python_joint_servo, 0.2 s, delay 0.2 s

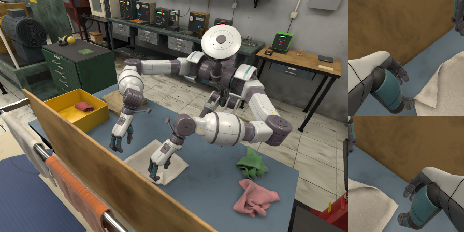R joints 132 36 -89 88 66 -69 51, 924 -105 121, 1 1 -100, 100 10 1, 45, tips 21 26 153, 30 91 155, 5 91 155. L joints 126 39 -81 89 63 -72 47, 919 136 115, 0 0 -100, -99 10 0, 45, tips 21 -25 153, 30 -91 155, 6 -91 155. Torso joints 265. Base. Camera 1312 462 825, -65 -45 -61, -60 80 5
right.servo_j([2.302, 0.627, -1.554, 1.530, 1.150, -1.196, 0.887])
right.gripper.move(0.045)
right.move_thumb(0.021, 0.026, 0.153)
right.move_index(0.030, 0.091, 0.155)
right.move_middle(0.005, 0.091, 0.155)
left.servo_j([2.204, 0.672, -1.420, 1.549, 1.101, -1.256, 0.815])
left.gripper.move(0.045)
left.move_thumb(0.021, -0.025, 0.153)
left.move_index(0.030, -0.091, 0.155)
left.move_middle(0.006, -0.091, 0.155)
torso.move(0.265)
base.move(0.000, 0.000, 0.000)

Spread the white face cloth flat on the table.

right.servo_j([2.301, 0.626, -1.555, 1.528, 1.150, -1.196, 0.886])
right.gripper.move(0.046)
right.move_thumb(0.021, 0.025, 0.153)
left.servo_j([2.199, 0.676, -1.454, 1.666, 1.008, -1.352, 1.066])
left.gripper.move(0.036)
left.move_thumb(0.022, -0.029, 0.153)
left.move_index(0.030, -0.087, 0.154)
left.move_middle(0.006, -0.088, 0.154)
